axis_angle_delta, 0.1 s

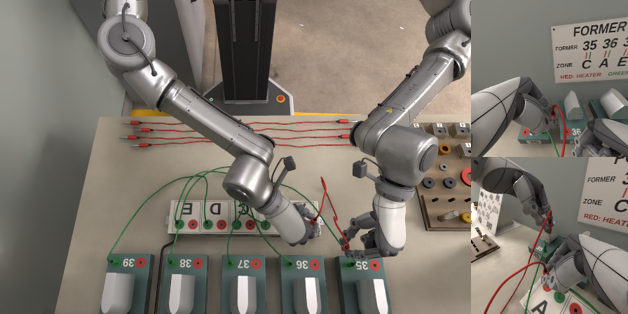R 740 165 114, -22 53 -82, 92 38 -1, 2, tips 16 37 134, 17 62 135, 7 49 68, -11 46 60. L 807 220 188, 17 -44 -88, -95 -31 -3, 2, tips 16 -38 135, 17 -63 137, 7 -49 68, -11 -47 60. Base. Camera 888 8 844, -40 -4 -92, -1 100 -4

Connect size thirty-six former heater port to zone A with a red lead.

right position: 0.0 -0.1 0.0; rotation: -0.80 0.11 -0.59 0.1; gripper: 0.0; thumb: -0.1 0.7 -0.2; index: 0.1 -0.7 -0.3; middle: 0.0 0.0 0.0; ring: 0.0 0.0 0.0
left position: 0.0 0.0 0.0; rotation: 0.88 -0.27 0.38 0.1; gripper: 0.0; thumb: 0.5 -1.2 -0.3; index: 0.2 1.2 -0.3; middle: 0.0 0.0 0.1; ring: 0.0 0.0 0.0
base: 0.0 0.0 0.0
